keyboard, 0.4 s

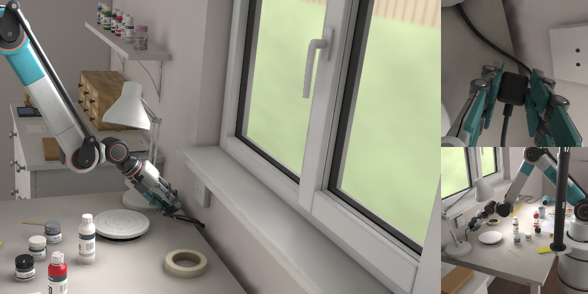R -89 731 1554, 66 71 25, 75 -64 -16, 35. Camera 809, 3 33 95, 100 -9 0

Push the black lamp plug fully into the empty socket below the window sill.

> d6 r9 w2 k21 q22 l11 x11
